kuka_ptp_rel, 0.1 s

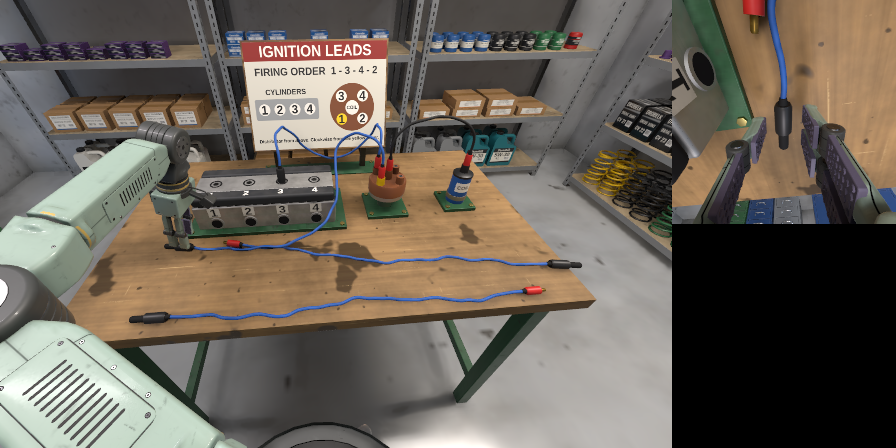R joints -64 100 90 77 92 92 88, 780 308 57, 4 20 -98, -98 18 0, 36. Torso joints 602. Base. Head -6 42. Camera 239 -9 539, 74 -8 -66, -11 -99 0

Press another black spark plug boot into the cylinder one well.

PTP_REL {A1 0.04, A2 -0.47, A3 0.43, A4 -0.13, A5 0.35, A6 -0.44, A7 -0.13}
